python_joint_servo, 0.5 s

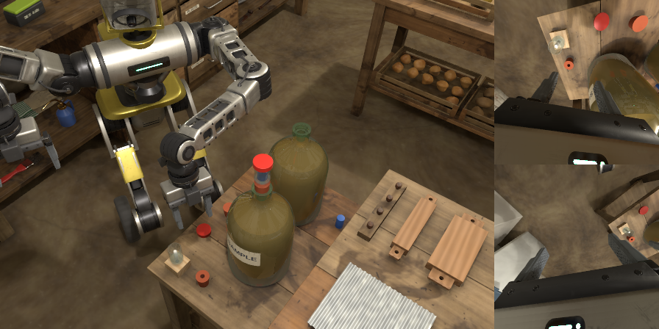R joints -13 130 27 96 129 -95 22, 381 -355 379, 0 0 -100, 0 100 0, 110. L joints 98 0 -94 65 -92 86 -113, 527 -45 204, 20 1 -98, -4 100 0, 66. Torso joints 227. Base. Camera 1160 -209 1116, -60 29 -75, 44 90 0
right.servo_j([-0.219, 2.261, 0.478, 1.670, 2.259, -1.662, 0.377])
right.gripper.move(0.110)
left.servo_j([1.718, 0.009, -1.632, 1.142, -1.597, 1.501, -1.969])
left.gripper.move(0.066)
torso.move(0.227)
base.move(0.000, 0.000, 0.000)

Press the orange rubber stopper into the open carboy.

left.servo_j([1.544, -0.100, -1.793, 0.996, -1.844, 1.219, -1.913])
